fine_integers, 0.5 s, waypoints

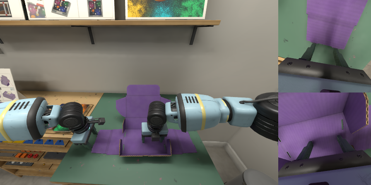R 482 -53 15, 7 0 -100, 7 -100 0, 80. L 470 251 20, 12 -4 -99, -99 -3 -12, 60. Base. Head 2 34. Camera 208 4 488, 83 3 -55, 4 -100 0
48218,-5252,1516,-31353,-1083,-1110,7995,47040,25124,1989,-22117,21411,-1821,5960,0,0,0,393,5897

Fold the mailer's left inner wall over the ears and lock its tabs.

48120,-5268,-382,-31274,-1102,-1055,7963,47400,24432,2406,-24261,22643,-6349,5950,13,-4,0,378,5896
